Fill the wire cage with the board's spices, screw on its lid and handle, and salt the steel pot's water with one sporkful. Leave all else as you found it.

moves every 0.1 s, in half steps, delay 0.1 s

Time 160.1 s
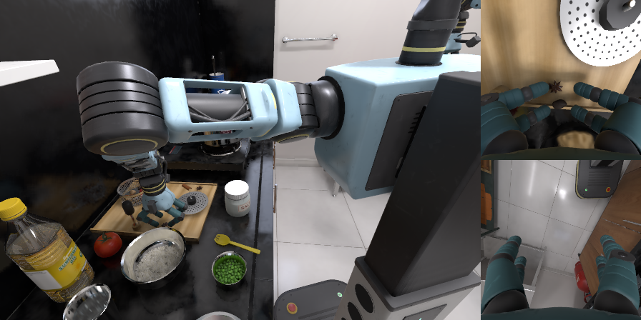C533 R660550449500600500402500478112t519434631i519566631m481566631r481434631e691501379 L435629368500600500600500495029t519523609i519478609m481478609r481521609e461523316

hold
L499502508500514500500
L497506520500526500500
L496510528500534500500
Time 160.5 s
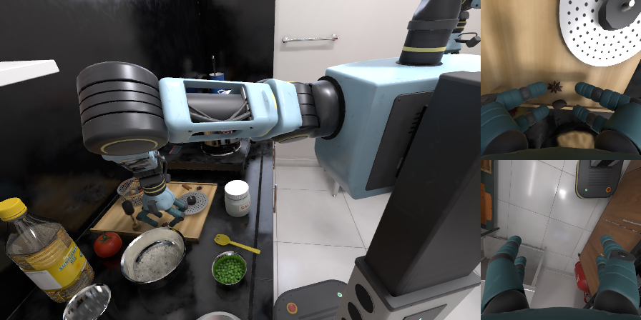C533 R660550449500600500402500478112t519434631i519566631m481566631r481434631e691500379 L435629368500600500600500493033t519525609i519475610m481476609r481524609e461523317

L494516529500534500500
L496522521501524502500
L500524510501514502500
L501516502
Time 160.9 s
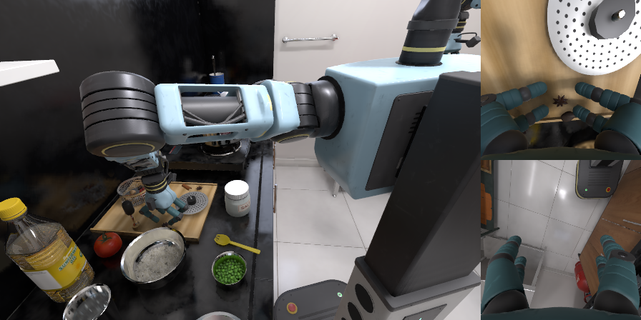C533 R660550449500600500402500478112t519434631i519566631m481566631r481434631e691501379 L434632373500600500596500473033t519525609i519475610m481476609r481525609e458527320

hold
hold
Lt500495500i500505500m500505500r500495500
hold
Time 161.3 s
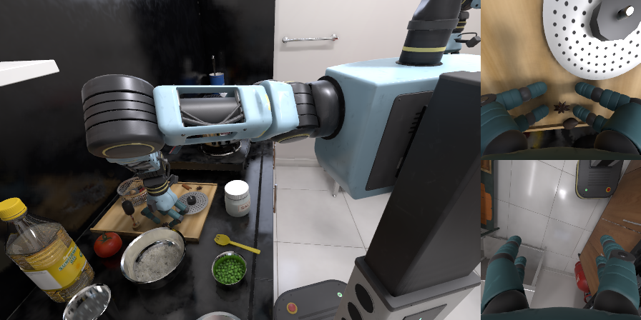C533 R660550449500600500402500478112t519434631i519566631m481566631r481434631e691500379 L434634373500600500596500471033t519525609i519475609m481476609r481524609e457527322

Lt500495500i500505500m500505500r500495500
Lt500495500i500505500m500505500r500495500
Lt500495500i500505500m500505500r500495500
L502500499t500495500i500505500m500505500r500495500
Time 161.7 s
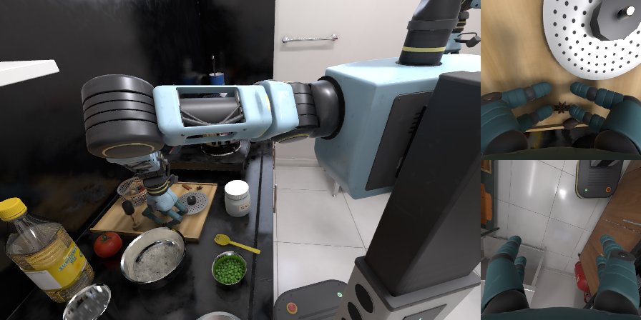C533 R660550449500600500402500478112t519434631i519566631m481566631r481434631e691501379 L434634373500600500596500471020t519518609i519481609m481482609r481518609e457527322

Lt500495500i500505500m500505500r500495500
Lt500495500i500505500m500505500r500495500
Lt500495500i500505500m500501500r500500499
Lt500495500i500505500m500499500r500501500
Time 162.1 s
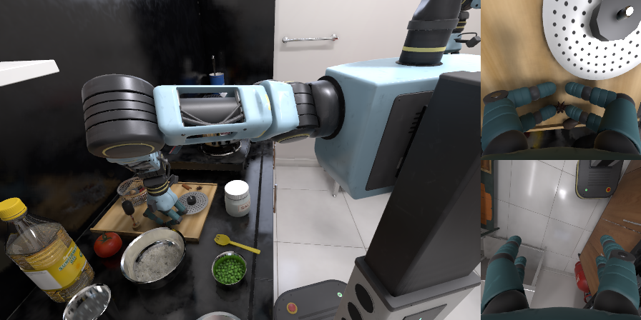C533 R660550449500600500402500478112t519434631i519566631m481566631r481434631e691500379 L434634373500600500596500471008t519512609i519487609m481486610r481514610e457527322

Lt500495500i500505500
Lt500495500i500505500
Li500505500
Lt500499498i500502498m500503498r500497498
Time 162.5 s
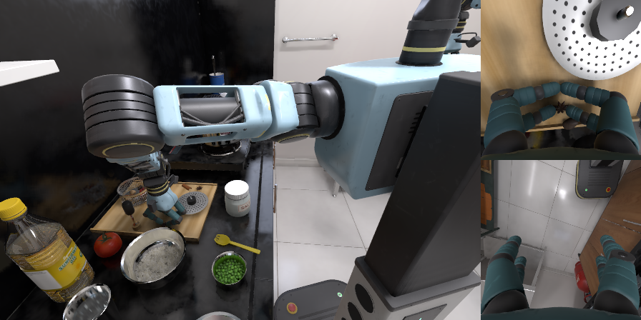C533 R660550449500600500402500478112t519434631i519566631m481566631r481434631e691501379 L434634373500600500596500471000t519506610i519493610m481485609r481515609e457527322

Lt500500498
L499492498t500499497i500502496m500505497r500496497
L499484498m500504498r500496498e506498488
L502480499i500502498
L502480499t500499500
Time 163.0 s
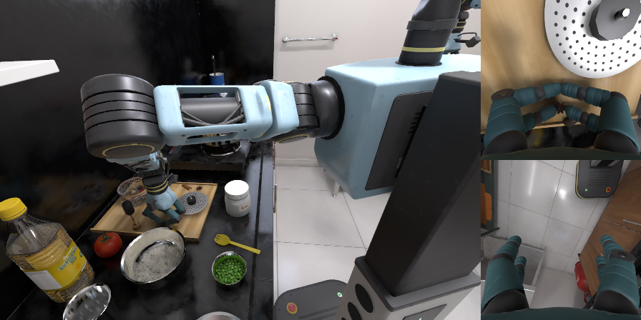C533 R660550449500600500402500478112t519434631i519566631m481566631r481434631e691501379 L434632373500600500596500471000t519506608i519493607m481486609r481514608e458527321

L502486499t500499500
hold
Lt500499500i500501500m500502499r500498499
Lt500499500
Lt500499500
Lt500500499
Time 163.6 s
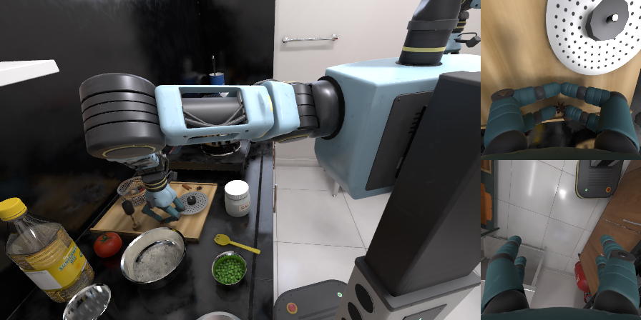C533 R660550449500600500402500478112t519434631i519566631m481566631r481434631e691501379 L434630373500600500596500471000t519507608i519493608m481486609r481514609e459526319

Li500501499
hold
Lt500499500
L502488499
L502466499
L500438500
L497412502
L482404513500498500500
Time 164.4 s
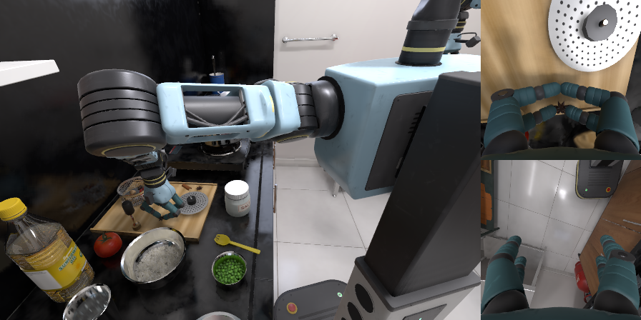C533 R660550449500600500402500478112t519434631i519566631m481566631r481434631e691501379 L434625373500600500596500471000t519506608i519493608m481486609r481514609e460524317

L461412531500496500500e500504497
L435436551499492498500
L417466567499490498500
L408488574500488500500
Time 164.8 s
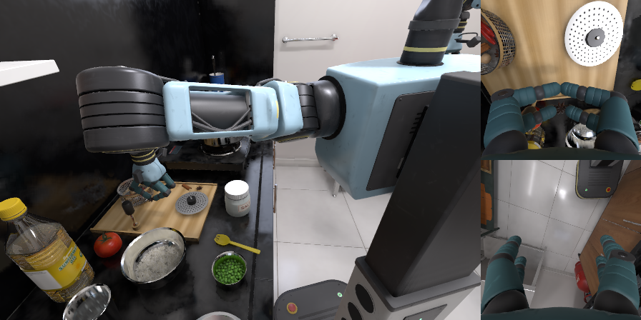C533 R660550449500600500402500478112t519434631i519566631m481566631r481434631e691500379 L428609378500600500596500473000t519506608i519493608m481486609r481514609e461524316

L407498577500488500500
L406500578501488502500
L406500575501488502500
L413506570501490504500
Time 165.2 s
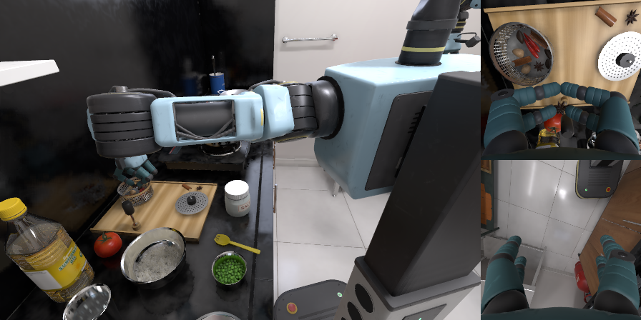C533 R660550449500600500402500478112t519434631i519566631m481566631r481434631e691501379 L410607392501600500598499481000t519506608i519493608m481486609r481514609e453533331

L422518563500490503500
L443534547
L469552528500496503500
L487560512
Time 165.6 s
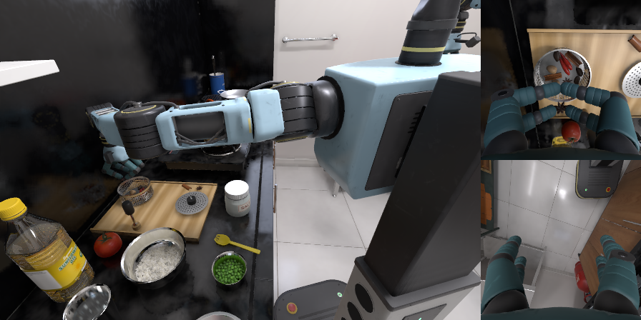C533 R660550449500600500402500478112t519434631i519566631m481566631r481434631e691501379 L396610403502600500599498487000t519506608i519493608m481486609r481514609e450545351

L496560501
L499544498t500501500i500499500m500501499r500499499
Lt500507501i500494501m500497500r500503500
L502506499t500513501i500488501m500493500r500507500
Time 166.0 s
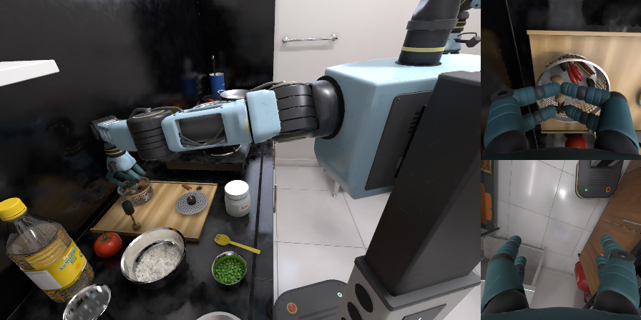C533 R660550449500600500402500478112t519434631i519566631m481566631r481434631e691501379 L394621405501600500599499487000t519506608i519492608m481486609r481514609e451549357

L502500499t500514501i500487501m500492501r500508501
Lt500510500i500490500m500494500
Lm500497500r500503500
hold
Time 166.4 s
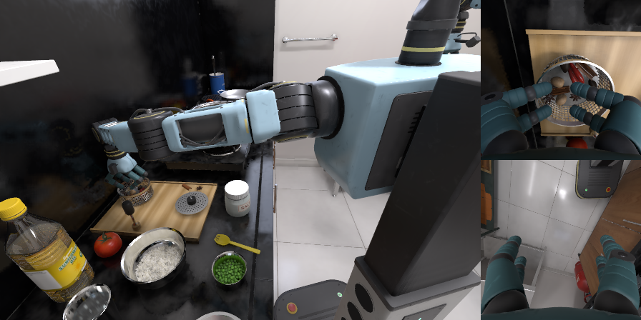C533 R660550449500600500402500478112t519434631i519566631m481566631r481434631e691501379 L394622405500600500599500487024t519520610i519480609m481479609r481521609e451550357

hold
hold
hold
L502474499
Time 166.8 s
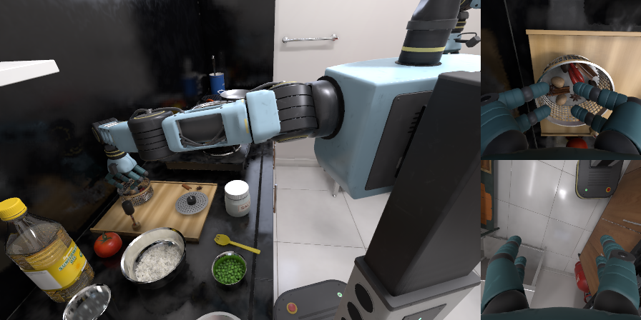C533 R660550449500600500402500478112t519434631i519566631m481566631r481434631e691501379 L394622405500600500599500487028t519522609i519478609m481478609r481522609e451550357

L503448498t500503501i500496501m500496501r500503501
L508416491
L518402481
L543418458t500501500i500499500r500502500
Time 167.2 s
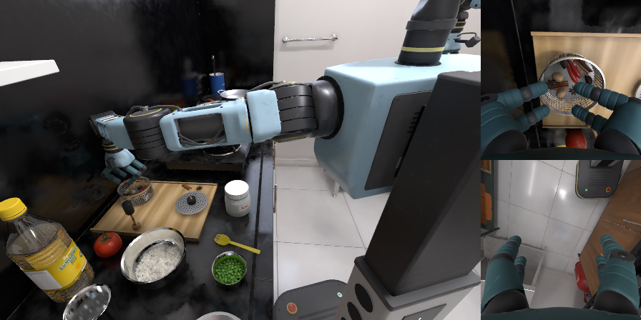C533 R660550449500600500402500478112t519434631i519566631m481566631r481434631e691501379 L394614405500600500599500487032t519524610i519476610m481476610r481524610e450547354

L570446433
L588476414e521434374
L595490407e533436383
L599498406
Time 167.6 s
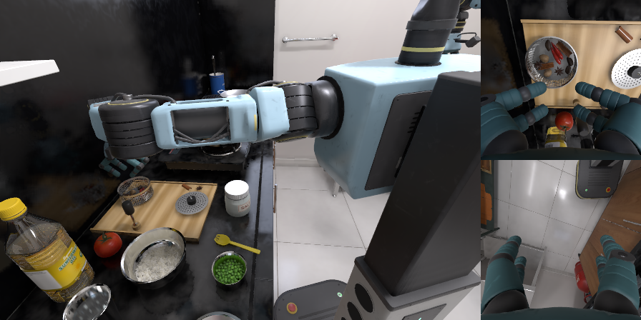C533 R660550449500600500402500478112t519434631i519566631m481566631r481434631e691500379 L404603395499600500599501487034t519525610i519475610m481475610r481525610e452536335

L598500407
L598504407500502497500
L595512409
L583540421
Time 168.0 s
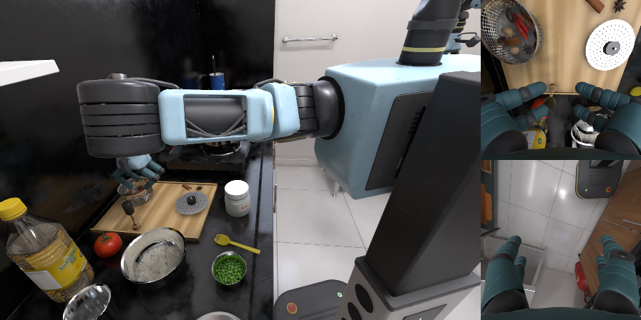C533 R660550449500600500402500478112t519434631i519566631m481566631r481434631e691500379 L422603378498600500599502487034t519525610i519475610m481474610r481525610e461524316

L566570438e529488468
L541598462e499508498
L518608481e477522520
L505596494e470526530
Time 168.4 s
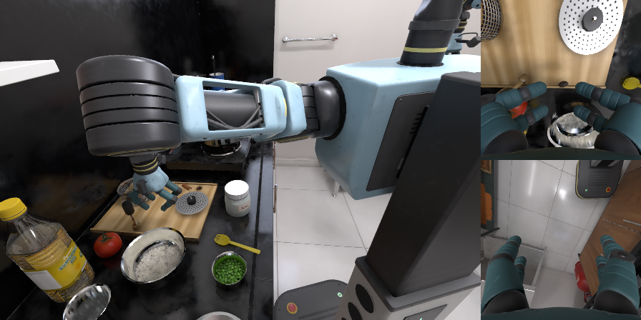C533 R660550449500600500402500478112t519434631i519566631m481566631r481434631e691501379 L434614367499600500599501486034t519525610i519475610m481474610r481525610e467521309

L502572499
L502538499
L502514499
hold
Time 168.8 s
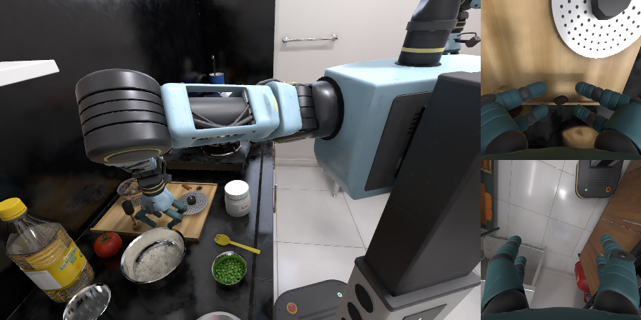C533 R660550449500600500402500478112t519434631i519566631m481566631r481434631e691501379 L435628366500600500599500486034t519525610i519475610m481474610r481525610e463525314

hold
hold
hold
hold
L499510498500490500500
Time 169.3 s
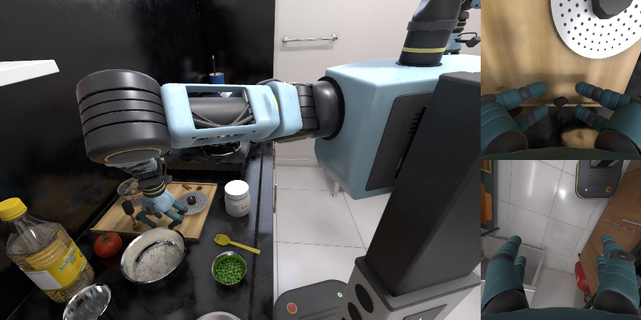C533 R660550449500600500402500478112t519434631i519566631m481566631r481434631e691501379 L435629366500600500599500486034t519525610i519475610m481474610r481525610e463525314

L496520498500482500500
L496526498500484500500
L497524500
L499516498500496500500
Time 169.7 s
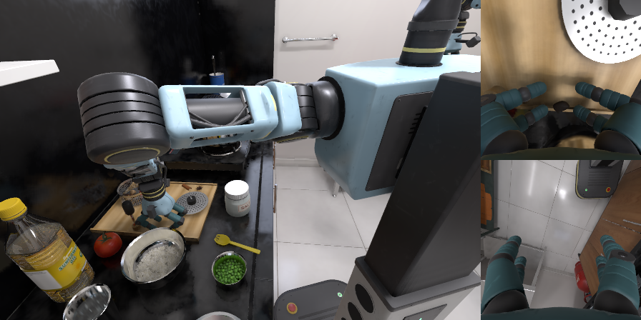C533 R660550449500600500402500478112t519434631i519566631m481566631r481434631e691501379 L434632366500600500600500495034t519525610i519475610m481474610r481525610e461526315

hold
hold
hold
Lt500497499i500504500m500505500r500496500
L502502499
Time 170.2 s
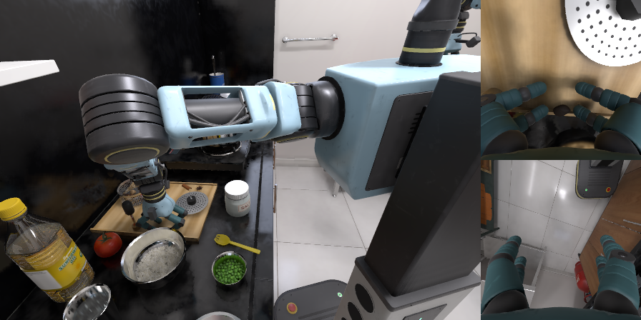C533 R660550449500600500402500478112t519434631i519566631m481566631r481434631e691501379 L434633366500600500600500496034t519525610i519475610m481475609r481525610e460527316

Lt500497499i500504499r500496499
Lt500495500i500505500m500505500r500495500
Lt500495500i500505500m500505500r500495500
Lt500495500i500505500m500505500r500495500
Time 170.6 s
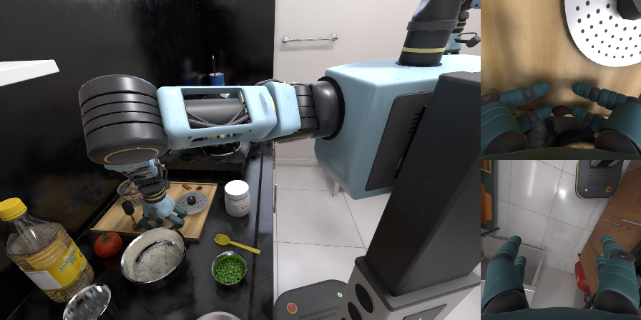C533 R660550449500600500402500478112t519434631i519566631m481566631r481434631e691501379 L434634366500600500600500496024t519520609i519480609m481480609r481520609e460527317

Lt500495500i500505500m500505500r500495500
Lt500495500i500505500m500500499r500500499
L500500497t500495500i500505500m500500499
Lt500495500i500505500r500501499
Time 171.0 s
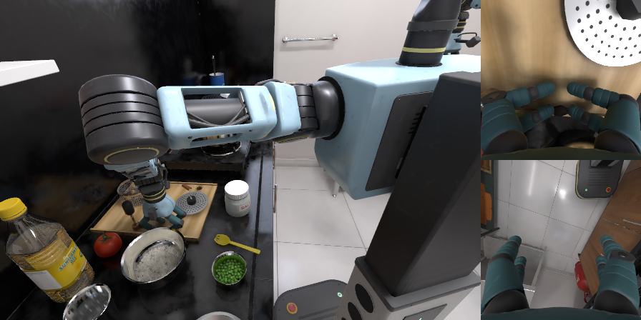C533 R660550449500600500402500478112t519434631i519566631m481566631r481434631e691501379 L434634366500600500600500496012t519514609i519486609m481483609r481518609e460527317

Lt500495500i500505500
Lt500495500i500505500
Lt500495500i500505500
Lt500495500i500505500
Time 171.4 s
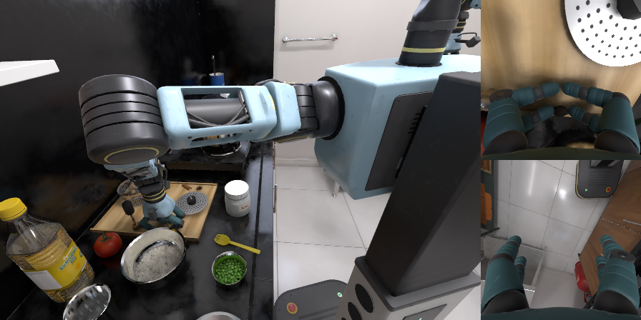C533 R660550449500600500402500478112t519434631i519566631m481566631r481434631e691501379 L434634366500600500600500496001t519508609i519491609m481483609r481519609e460527317

Lt500500499i500501498m500502499r500498499
Li500501498r500497499
Lt500500498i500502497m500504498r500496498
Lr500496498
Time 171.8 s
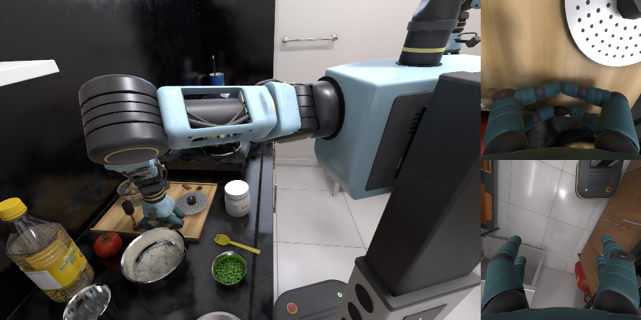C533 R660550449500600500402500478112t519434631i519566631m481566631r481434631e691501379 L434634366500600500600500496000t519507609i519493608m481483608r481518609e460527316

Lt500498499i500503498m500504498r500496498
hold
hold
Lm500503499
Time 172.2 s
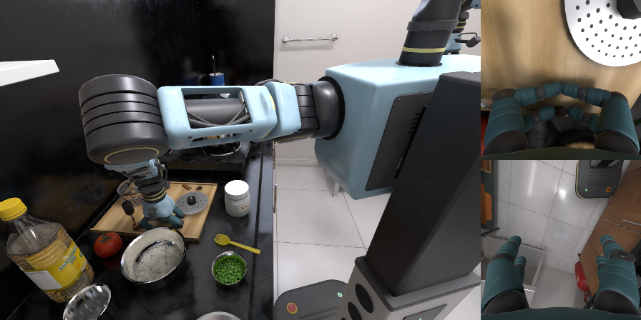C533 R660550449500600500402500478112t519434631i519566631m481566631r481434631e691501379 L434634366500600500600500496000t519507608i519494608m481484608r481516608e460527316

Lt500499500i500501500m500501500r500499500
hold
hold
Lt500500499i500501499
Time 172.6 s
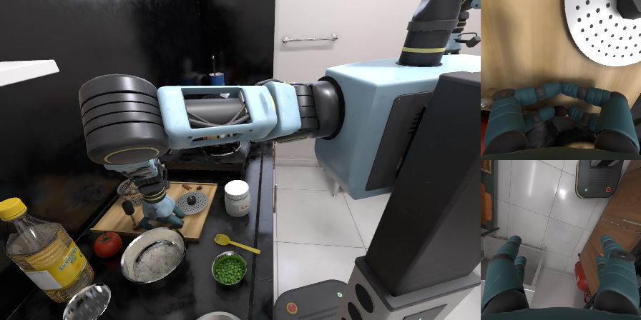C533 R660550449500600500402500478112t519434631i519566631m481566631r481434631e691501379 L434634366500600500600500496000t519507609i519493608m481484608r481517608e460527316

hold
hold
hold
Lt500499500
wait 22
L502498506504500499500
L504496515510502500500
L506496521516504498500m500502499
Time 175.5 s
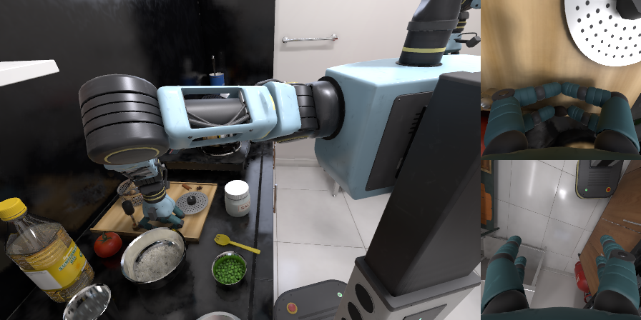C533 R660550449500600500402500478112t519434631i519566631m481566631r481434631e691501379 L434634366500600500600500496000t519507608i519493608m481484608r481517608e460527316

L506496525519506498500
L505496526523512498500m500501500r500499500
L502494529523516498500t500497501i500503501m500503502r500496501
L493494530520524497500m500503502
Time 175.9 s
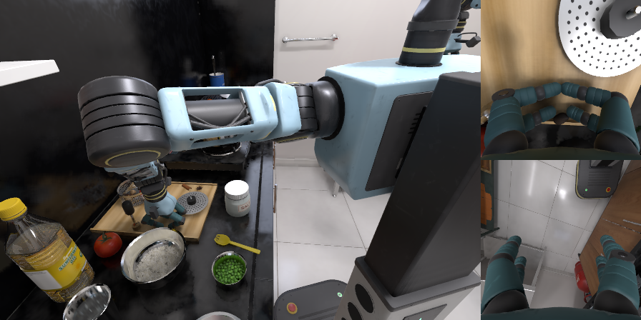C533 R660550449500600500402500478112t519434631i519566631m481566631r481434631e690501379 L435633371501599511600500492000t519507608i519493608m481486607r481515608e461527315

L484496532518530497500m500504501r500496501
L477498530513534498500t500498499m500505500r500495500
L472500526509536498500m500505500r500495500
L472500523506532498500m500505500r500495500
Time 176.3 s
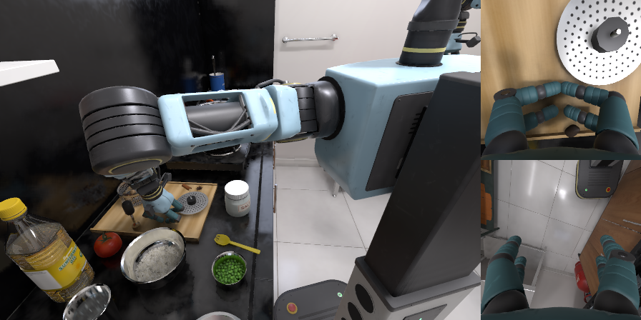C533 R660550449500600500402500478112t519434631i519566631m481566631r481434631e691501379 L433632377506597522597500474000t519506610i519493611m481490609r481511609e461530315

L476500518504528499500m500505500r500495500
L486498511t500498498i500503497m500501499r500499499
Li500504496m500501498r500499498
L500500500500502500500i500504497m500501498
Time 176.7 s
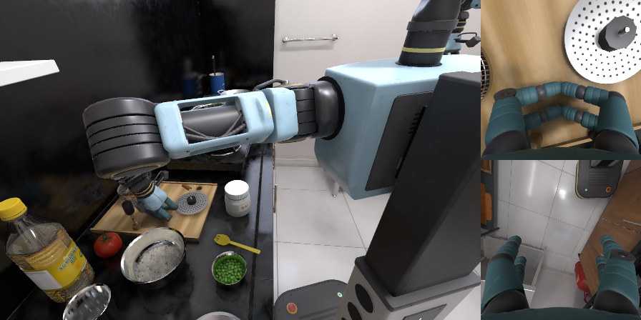C533 R660550449500600500402500478112t519434631i519566631m481566631r481434631e691501379 L428632381511597523591500458000t519506610i519493610m481494609r481507609e458533318

Lt500498498
Li500503498
L502494499
L502478499
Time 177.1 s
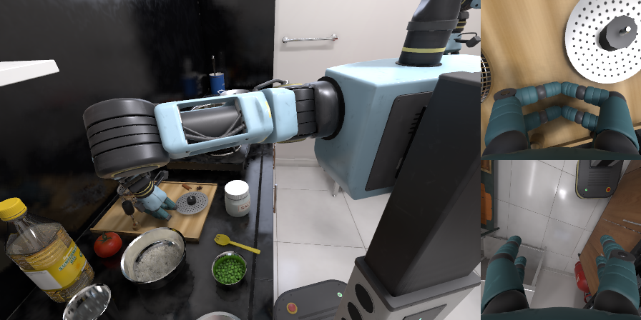C533 R660550449500600500402500478112t519434631i519566631m481566631r481434631e691501379 L428632381512597523590500457000t519506610i519494610m481494608r481507608e458533319

L502456499t500499498e513492478
L500428500e520486467
L502406496500498500500i500502497e525480464
L506396481491486502500t500501499i500500498m500500499r500499500e530468463
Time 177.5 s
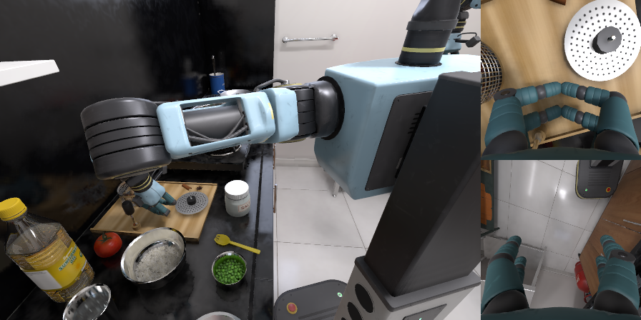C533 R660550449500600500402500478112t519434631i519566631m481566631r481434631e691501379 L428625381511597523590500457000t519506609i519494610m481494608r481507608e460532315

L513404460480472503500t500504500i500496500m500498501r500501501e536460461
L521432437465452506500t500506500i500494500m500496501r500503501
L526472421456438508500
L525520419456438508500t500502500
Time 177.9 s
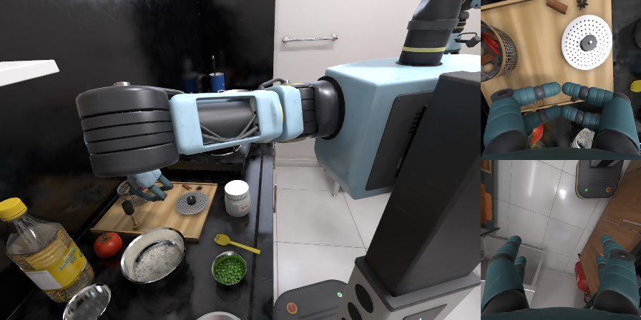C533 R660550449500600500402500478112t519434631i519566631m481566631r481434631e691501379 L430609375506599514596498472002t519510609i519491609m481492609r481508609e466525308

L521558432462446506500i500499500
L514586455475466504500t500499500
L506594478i500501500e468524534
L502582493496496501500
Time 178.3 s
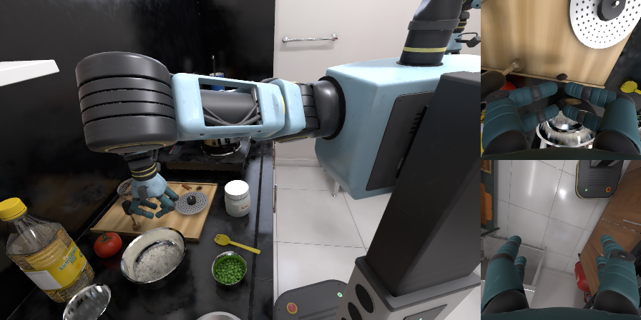C533 R660550449500600500402500478112t519434631i519566631m481566631r481434631e691501379 L434617362501600491600499506007t519512609i519488609m481490609r481510609e466520311

L502562499
L502534499t500499500
Li500501500
hold
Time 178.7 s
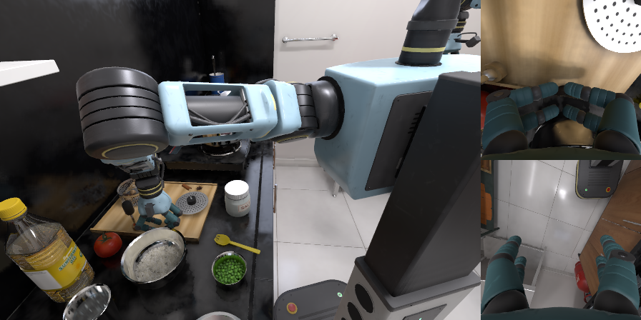C533 R660550449500600500402500478112t519434631i519566631m481566631r481434631e691501379 L434629361501599489600499508006t519511609i519489609m481490609r481510609e461525316

hold
hold
L502512499
L501524502
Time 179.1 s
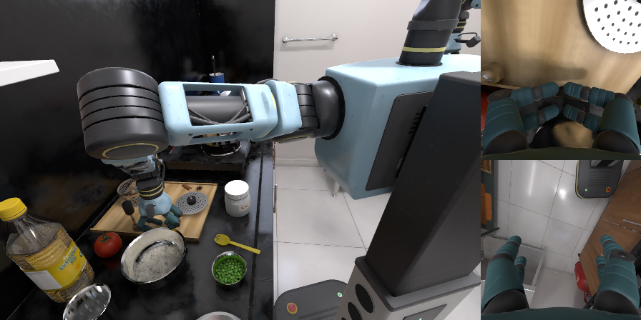C533 R660550449500600500402500478112t519434631i519566631m481566631r481434631e691501379 L434630361501599490600500508004t519510609i519490609m481490609r481510609e461525316

L500522507
L499512516503500500500
L499502518504500502500
L500502520507500502500
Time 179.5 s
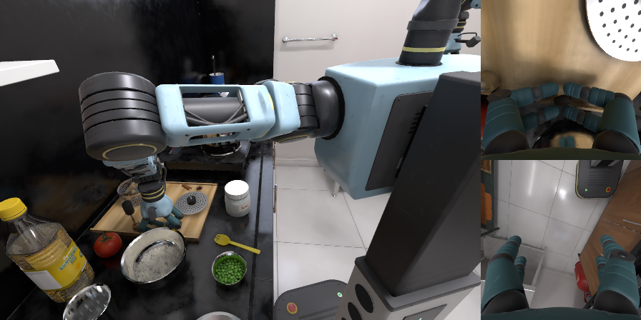C533 R660550449500600500402500478112t519434631i519566631m481566631r481434631e691501379 L434633363501600490600500508004t519510609i519490609m481490609r481510609e459526318

L500502520511500502500
L500504520514500499500
L498504521513500500500
L498502524
